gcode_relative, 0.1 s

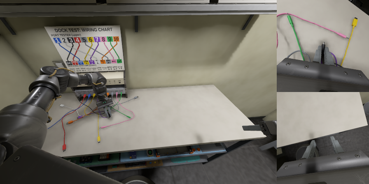R 473 -400 244, 41 14 -90, 34 -94 1, 50. L 472 358 23, -38 -38 -84, -70 71 0, 11. Base. Camera 130 24 655, 70 21 -69, 29 -96 0

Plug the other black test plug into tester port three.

T2 G91 G1 X0.3 Y0.1 Z11.1 A0.0 B0.0 C0.0 S0.0
